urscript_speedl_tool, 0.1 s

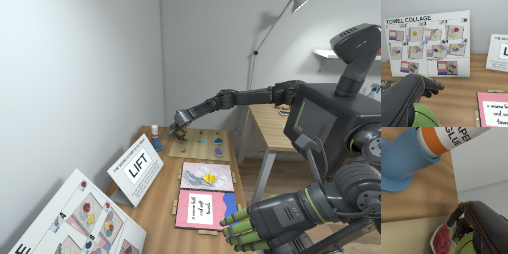R -34 587 856, 32 91 27, -65 0 76, 36, tips 15 12 112, 15 82 113, 6 44 74, -10 41 66, -22 39 59. L 143 395 265, -17 88 44, 93 -1 37, 96, tips 15 12 123, 21 -106 124, 4 -106 125, -13 -107 122, -28 -104 102. Base. Camera 1454, 2 52 85, 100 -3 0

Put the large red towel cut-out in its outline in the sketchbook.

speedl(in_tool([0.003, -0.004, 0.013, 0.00, 0.00, 0.00]), a=5) # right
rq_move(160) # right
set_thumb([0.000, 0.000, 0.000]) # right
set_index([0.000, 0.000, 0.000]) # right
set_middle([0.000, 0.000, 0.000]) # right
set_ring([0.000, 0.000, 0.000]) # right
set_little([0.000, 0.000, 0.000]) # right
speedl(in_tool([0.000, 0.000, 0.000, 0.00, 0.00, 0.00]), a=5) # left
rq_move(0) # left
set_thumb([0.000, 0.000, 0.000]) # left
set_index([0.000, 0.000, 0.000]) # left
set_middle([0.000, 0.000, 0.000]) # left
set_ring([0.000, 0.000, 0.000]) # left
set_little([0.000, 0.000, 0.000]) # left
set_base([0.000, 0.000, 0.00])
